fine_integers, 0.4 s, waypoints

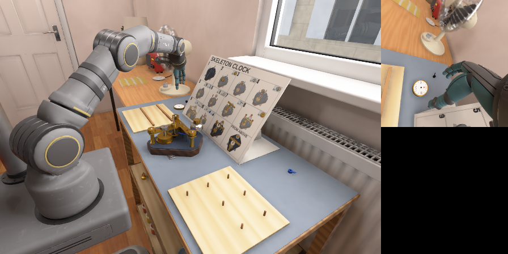R 546 399 133, 0 1 -100, 66 75 1, 68, tips 13 -1 105, 20 80 105, 5 80 105. Base. Camera 154 -435 428, 41 76 -50, 88 -47 1
54562,39883,13310,-11136,-29324,-167,6792,1266,-66,10477,1967,7984,10534,537,7988,10516,0,0,0

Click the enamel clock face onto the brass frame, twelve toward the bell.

55825,41693,7128,-11989,-29156,-197,6807,1280,-87,10476,1965,8001,10532,539,8026,10516,-1,-1,1
